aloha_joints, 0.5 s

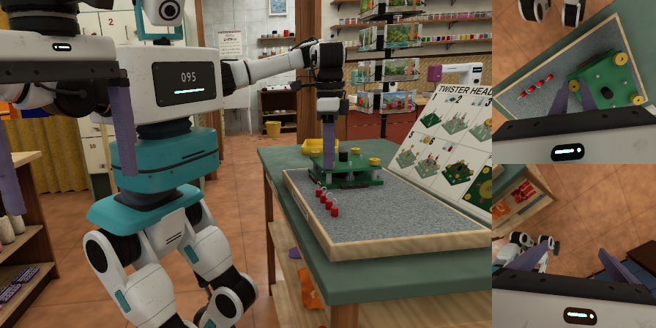R joints -3 109 24 117 -64 99 -147, 330 -386 218, 0 0 -100, 0 -100 0, 128. L joints 106 45 -102 110 -80 86 -101, 428 187 101, 0 0 -100, -27 96 0, 26. Torso joints 272. Base. Camera 707 -564 333, -56 78 -28, 82 57 -6
[1.851, 0.785, -1.777, 1.916, -1.389, 1.498, -1.763, 0.20, -0.049, 1.896, 0.412, 2.037, -1.115, 1.726, -2.562, 1.00, 0.272, 0.000, 0.000, 0.000]

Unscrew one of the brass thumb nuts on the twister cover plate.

[1.906, 0.772, -1.842, 1.914, -1.359, 1.463, -0.584, 0.00, -0.048, 1.898, 0.413, 2.035, -1.113, 1.727, -2.563, 1.00, 0.271, 0.000, 0.000, 0.000]
